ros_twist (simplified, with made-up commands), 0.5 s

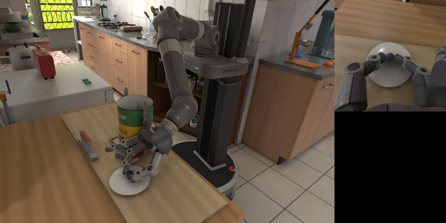R 693 539 46, 79 21 -58, 26 -97 0, 18, tips 0 -22 175, 30 117 164, 0 19 177, -30 120 161. Camera 861 1076 559, -42 -78 -46, -89 45 4

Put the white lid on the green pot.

twist: {linear: {x: 0.009, y: 0.005, z: 0.150}, angular: {x: 0.00, y: 0.00, z: -0.02}}
gripper: {position: 0.002}
thumb: {thumb_x: 0.000, thumb_y: 0.005, thumb_z: 0.000}
index: {index_x: 0.000, index_y: -0.025, index_z: 0.016}
middle: {middle_x: 0.000, middle_y: -0.002, middle_z: -0.001}
ring: {ring_x: 0.000, ring_y: -0.025, ring_z: 0.017}
